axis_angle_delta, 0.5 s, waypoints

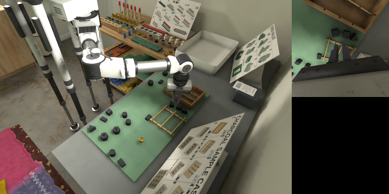R 802 13 895, 1 0 -100, 89 46 1, 13. Base. Camera 995 -563 1526, -38 58 -72, 82 56 2

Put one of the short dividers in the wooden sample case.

position: 0.9 -7.0 -1.3; rotation: 0.00 0.01 -1.00 29.6
base: 0.0 0.0 0.0
